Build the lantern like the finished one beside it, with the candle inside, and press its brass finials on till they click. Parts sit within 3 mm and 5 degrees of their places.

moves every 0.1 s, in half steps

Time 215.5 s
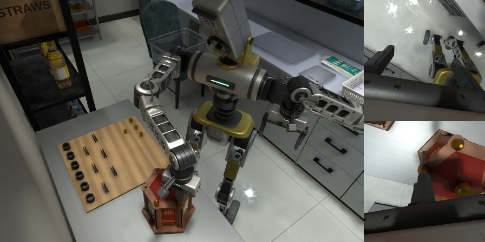C543 R505698364500600500410500545000e474641429 L588666402500600500412500548110e654639397

R500520500
R500526500
R499534502
R499538502
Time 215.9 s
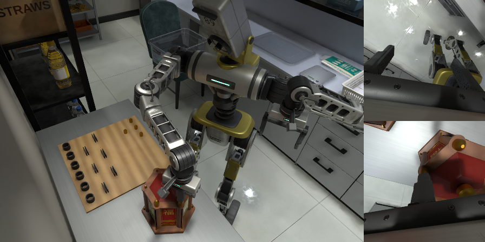C543 R505699363500600498411501545000e474641429 L588666402500600500412500548110e654639397

R499542502
R499544502
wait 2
R498530503
R498512503
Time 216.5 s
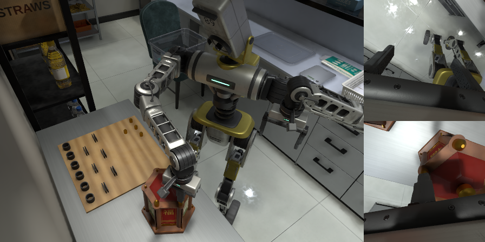C543 R505699364500600499410500545000e474641429 L588666402500600500412500548110e654639397

R496480502
R494448508
R482432531
R467446558
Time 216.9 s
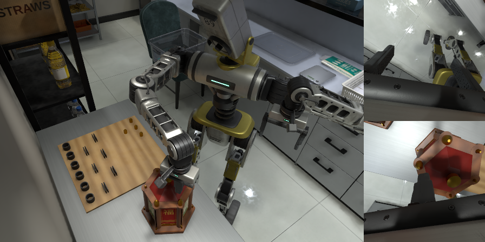C543 R502689368500600500410500544000e470636431 L588666402500600500412500548110e654639397

R452472579
R445492591
R443508597
R443516597e417496575
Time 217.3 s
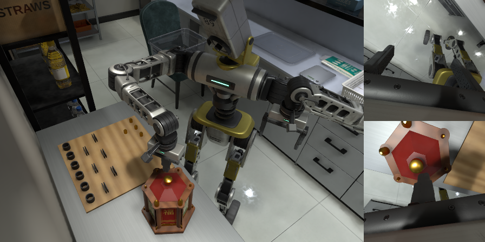C543 R492687385500600499410500544000e450634444 L588666402500600500412500548110e654639397

R443522597
R443526597503500500535
R442532594
R444534593
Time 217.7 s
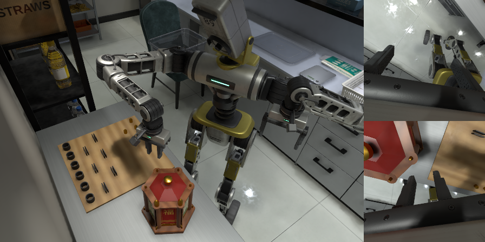C543 R479693409500600500410500545035e435635463 L588666402500600500412500548110e654639397

R444534593
R446536592
R446538592
R445540591
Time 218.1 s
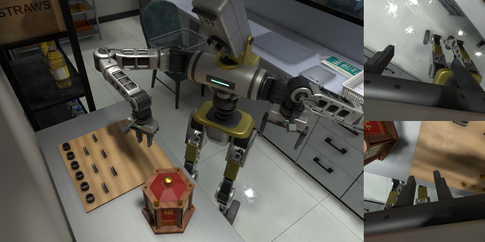C543 R467701429500600500410500544035e427640485 L588666402500600500412500548110e654639397

R446540589
R447542588500500500500
R447544588
R447544588
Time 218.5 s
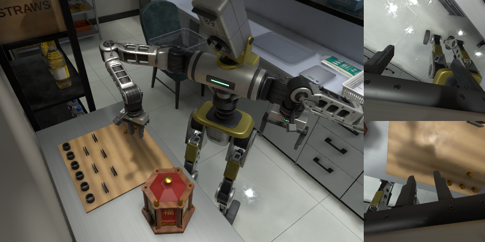C543 R456710449500600500410501544035e426645511 L588666402500600500412500548110e654639397

R447546588
R448548586
R448552586
R450554585
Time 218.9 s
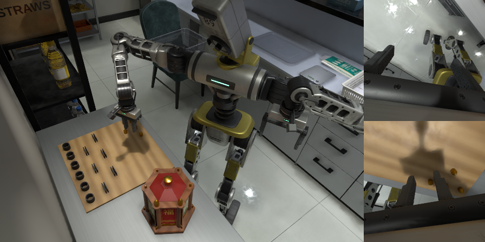C543 R447720465500600500410501544035e435647534 L588666402500600500412500548110e654639397

R451556583e547500575 Le500498500
R452558579
R456562569
R465562561
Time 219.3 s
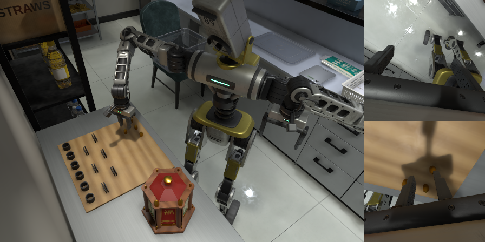C543 R437733482500600500410501544035e443646547 L588666402500600500412500548110e654638397

R477548538
R490532517
R496516505
hold
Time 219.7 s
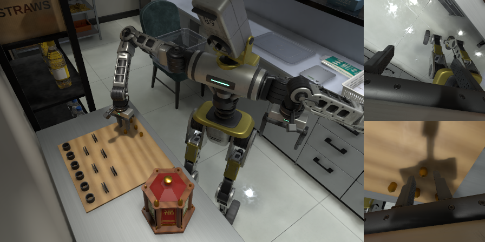C543 R434740488500600500410500544035e444646547 L588666402500600500412500548110e654638397

hold
R501512498
R502526497
R501532498
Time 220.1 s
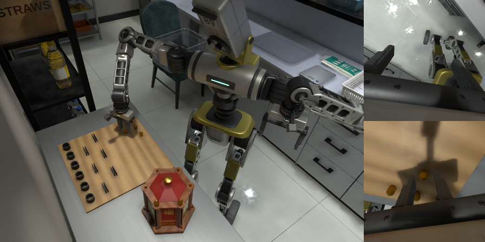C543 R434744488500600500410500544035e442646546 L588666402500600500412500548110e654638397

R503528500
R500518500
hold
R500500500
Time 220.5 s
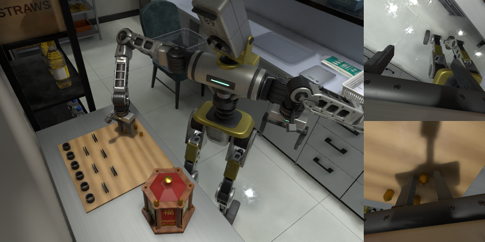C543 R434747488500600500410500544035e440646543 L588666402500600500412500548110e654638397

R500498500500500500465
hold
hold
hold
R501498498
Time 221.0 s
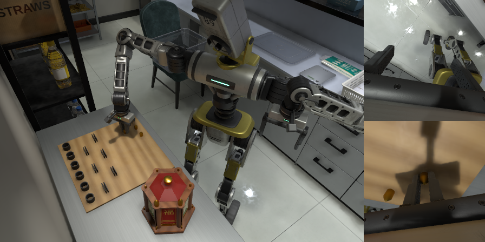C543 R434747488500600500410500544017e440646543 L588666402500600500412500548110e654638397

R501488498
R503474492
R510458473
R519444452
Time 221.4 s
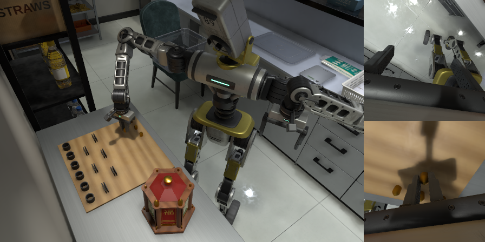C543 R436740484500600500410500545017e441646544 L588666402500600500412500548110e654638397

R526438432
R531440421
R533442415
R536446412
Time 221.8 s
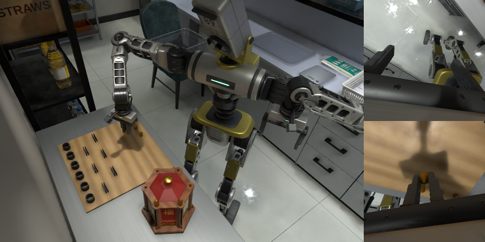C543 R442727466500600500410500544017e435647536 L588666402500600500412500548110e654638397

R535450409
R535452409
R535454409e471486401 Le500502500
R535454409
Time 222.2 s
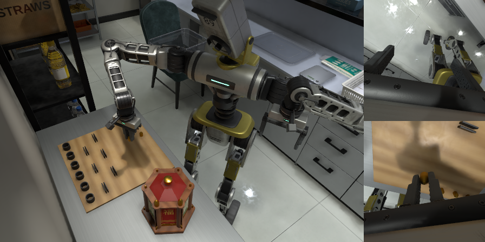C543 R449717446500600500410500544017e427646516 L587666402500600500412500548110e654638397

R535454409
R536458407
R536460405
R538460406
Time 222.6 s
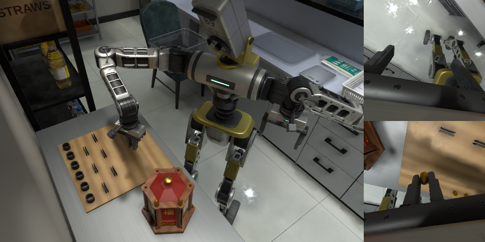C543 R457707426500600500410500544017e426642493 L587666402500600500412500548110e654638397

R538462406
R536464405
R537466403
R537468403e542482407
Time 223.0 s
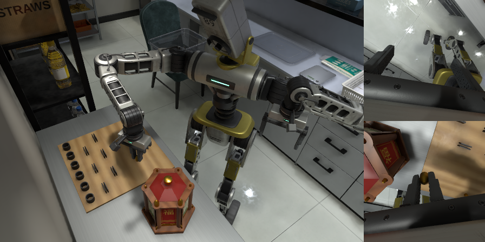C543 R464700405500600500410500544017e431639471 L587666402500600500412500548110e654638397

R537472403e548480411
R539478404
R535488409
R530498420
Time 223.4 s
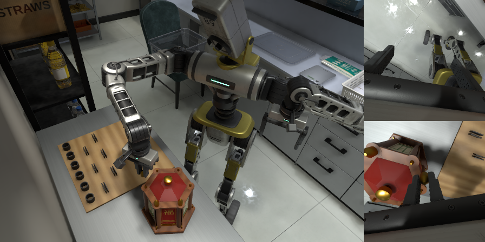C543 R471696387500600501410500545017e442636452 L588666402500600500412500548110e654638397

R521510446
R510518473
R502514491
R498506499
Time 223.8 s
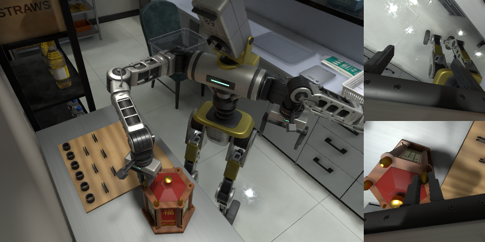C543 R474698379500600500410500544017e448638446 L587666402500600500412500548110e654639397

hold
hold
R499506502
R498512503
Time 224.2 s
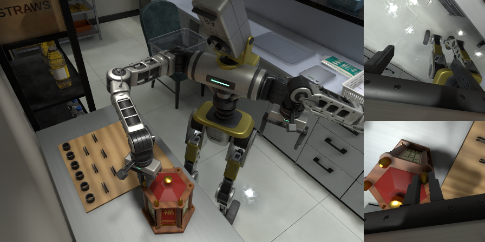C543 R474699379500600500410500544017e448639446 L588666402500600500412500548110e654639397

R498516503
R499516502
R500518500
R500518500500500500516
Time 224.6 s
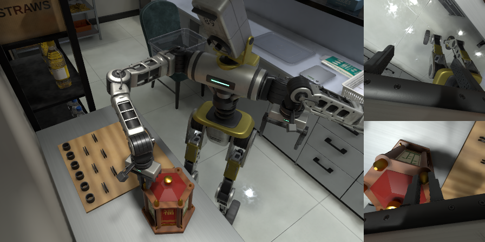C543 R474703379500600500410500544017e447640446 L588666402500600500412500548110e654639397

hold
hold
hold
hold
